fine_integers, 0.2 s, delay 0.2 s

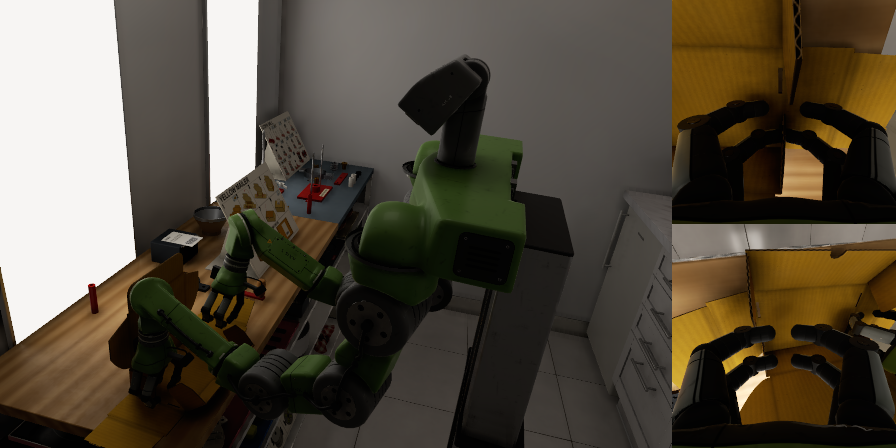R 526 -85 104, 16 23 -96, -2 97 23, 15, tips 18 -16 131, 18 15 131, -18 15 131, -18 -15 131. L 567 110 27, 2 0 -100, 1 100 0, 30, tips 18 23 131, 18 -23 131, -18 -7 133, -18 7 134. Base. Camera -18 826 848, 26 -88 -40, -94 -32 8
52635,-8545,10386,-18,29563,3480,1458,1835,-1560,13066,1842,1498,13084,-1842,1505,13093,-1842,-1513,13069,56652,10952,2653,167,31238,-14,2971,1811,2297,13092,1842,-2274,13077,-1842,-658,13344,-1842,692,13380,0,0,0

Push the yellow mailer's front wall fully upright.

44662,-8414,9171,238,31504,4171,1403,1817,-1558,13106,1842,1524,13097,-1842,1530,13106,-1842,-1575,13133,56554,10977,1994,179,31376,2,2985,1810,2305,13091,1842,-2285,13069,-1842,272,13014,-1842,-336,13024,0,-5,-2
